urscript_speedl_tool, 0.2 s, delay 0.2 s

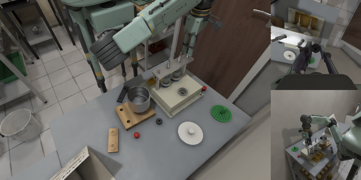R 210 393 524, 0 100 0, 66 0 75, 25. Base. Camera 609, -4 78 62, 100 6 0

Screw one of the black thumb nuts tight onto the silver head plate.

speedl(in_tool([-0.004, 0.001, 0.022, 0.00, 0.00, 0.00]), a=5)
rq_move(255)
set_base([0.000, 0.000, 0.00])
